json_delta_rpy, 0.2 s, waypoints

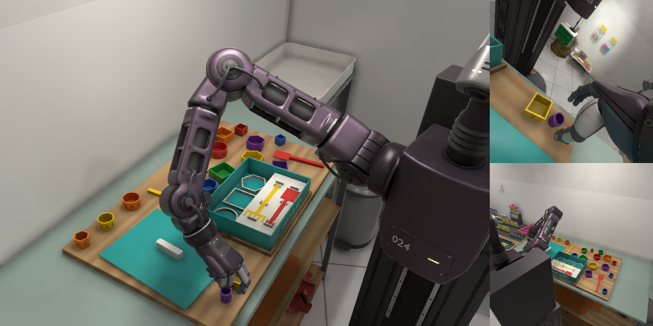R 336 -273 81, 0 0 -100, -24 97 0, 55, tips 13 5 104, 20 73 106, 5 73 105, -8 33 56, -18 32 51. Base. Camera 745 107 773, -62 -53 -58, -67 74 5

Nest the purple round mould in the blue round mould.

{"arm": {"position": {"x": -0.4, "y": -0.2, "z": -4.4}, "grip": 0.51, "thumb": {"thumb_x": 0.1, "thumb_y": 8.3, "thumb_z": 0.0}, "index": {"index_x": 0.0, "index_y": -4.0, "index_z": 0.0}, "middle": {"middle_x": 0.0, "middle_y": -4.0, "middle_z": 0.0}, "ring": {"ring_x": -0.1, "ring_y": 0.1, "ring_z": -0.2}, "little": {"little_x": 0.0, "little_y": 0.0, "little_z": -1.0}}}
